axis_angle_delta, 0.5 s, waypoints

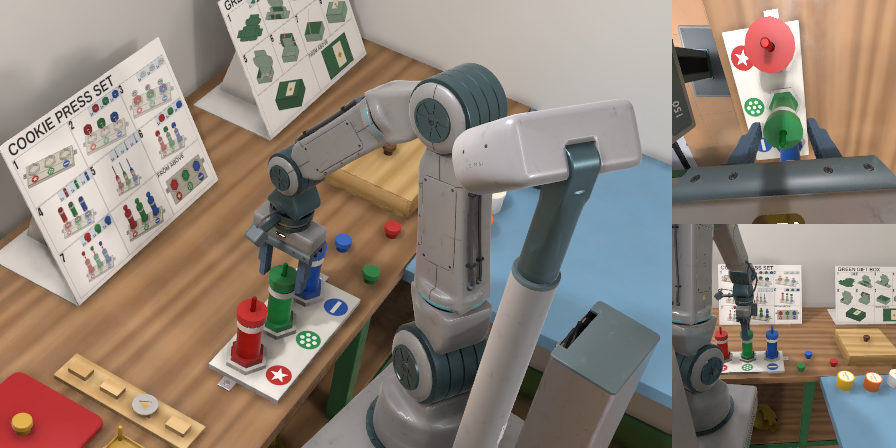R 383 -55 127, 0 -1 -100, 99 10 0, 58. Base. Camera -344 1019 1367, 39 -65 -65, -78 -61 13

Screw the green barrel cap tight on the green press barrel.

position: 0.0 -0.1 0.0; rotation: 0.00 0.00 1.00 49.5
base: 0.0 0.0 0.0
